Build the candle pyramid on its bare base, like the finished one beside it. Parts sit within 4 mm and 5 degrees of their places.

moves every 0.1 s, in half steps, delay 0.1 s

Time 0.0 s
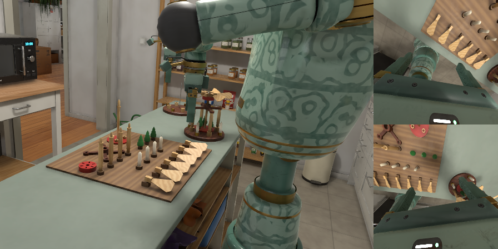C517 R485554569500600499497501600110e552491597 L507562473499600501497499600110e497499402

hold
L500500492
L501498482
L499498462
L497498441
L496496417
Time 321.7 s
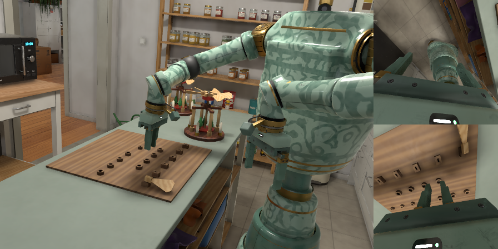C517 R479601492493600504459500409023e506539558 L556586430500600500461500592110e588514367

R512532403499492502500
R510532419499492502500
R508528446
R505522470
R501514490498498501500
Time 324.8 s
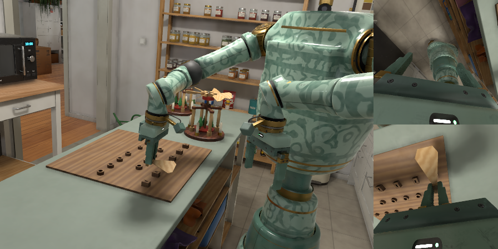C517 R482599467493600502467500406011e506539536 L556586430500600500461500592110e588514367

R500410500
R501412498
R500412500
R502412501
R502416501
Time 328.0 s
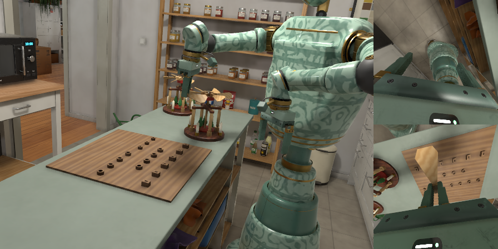C517 R506560530493600503467500406011e522516599 L580586493500600500461500592110e612514430

B461460500
B463462500
B465464500
B468466501
B470469500
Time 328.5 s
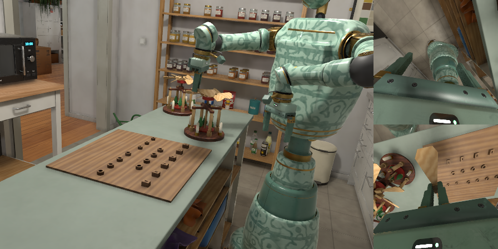C517 R516560557493600503467500406011e532516626 L590586519500600500461500592110e622514457

B473472500
B476475500
B480479500
B483483500
B487487500
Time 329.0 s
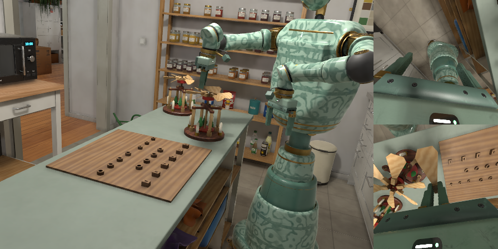C517 R523560575493600502467500406011e539516644 L597586538500600500461500592110e629514475

B491491500
B496495500
hold
hold
hold
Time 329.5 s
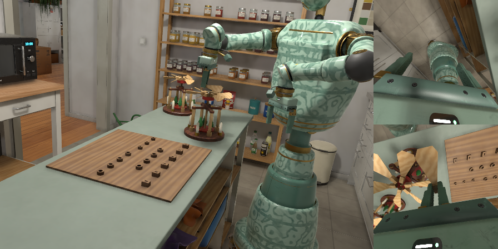C517 R525560580493600502467500406011e541516650 L599586543500600500461500592110e631514480

hold
hold
hold
hold
R502490509
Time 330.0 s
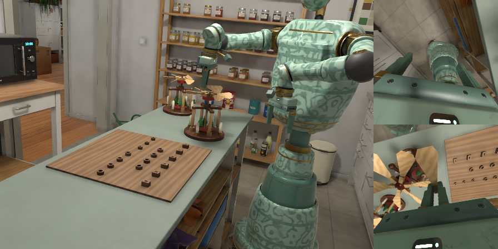C517 R524560580493600503467500406011e541516649 L598586543500600500461500592110e631514480

R503482524
R503474553
R505474581
R506476604
R507478615
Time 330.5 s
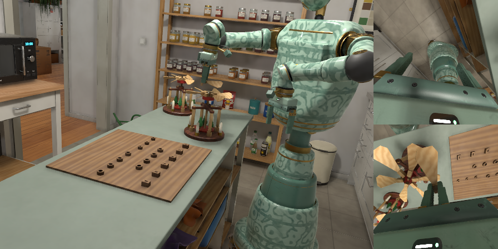C517 R525555589493600502467500406011e540513659 L598586543500600500461500592110e631514480

R507480617
R507482617
R507486617
R506486619501498498500
R504490620
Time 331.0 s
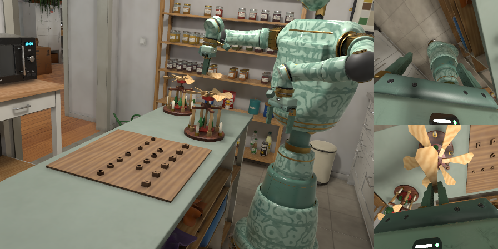C517 R526551619492600502467499406011e544509688 L598586543500600500461500592110e631514480

R502492620501498498500
R500496619501496498500
R500500619501494498500
R494508617502492499500
R488514616501490498500
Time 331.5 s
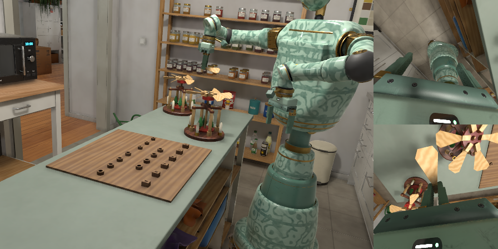C517 R527549650493600501470499405011e560508714 L598586543500600500461500592110e631514480

R479520613501486496500
R473524611501484496500
R466530607501482496500
R459534602499480498500
R454538599499478496500
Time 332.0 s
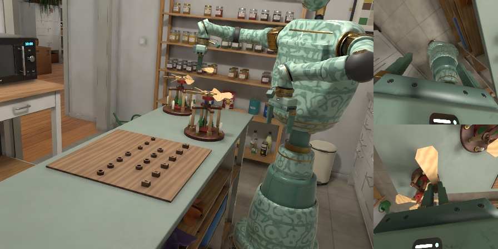C517 R521555679496600501482500402011e576505727 L598586543500600500461500592110e631514480

R450540596501476496500
R454544584501478496500
R462544572501482498500
R475538549500488500500
R486526527502492501500
